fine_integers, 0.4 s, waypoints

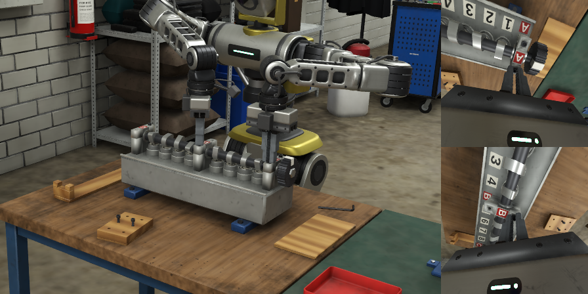R 417 120 182, -1 0 -100, 76 65 -1, 8. L 391 323 182, 0 0 -100, -21 98 0, 8. Base. Camera 1694 1295 738, -72 -62 -31, -66 75 4
41740,12004,18168,-13059,-28518,81,760,39125,32264,18195,-3277,31241,60,754,0,0,0

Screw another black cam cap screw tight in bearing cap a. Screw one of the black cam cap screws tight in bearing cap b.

41794,12002,18224,-22218,-22189,31,2260,39133,32239,18242,7701,30439,53,2254,47,0,-5
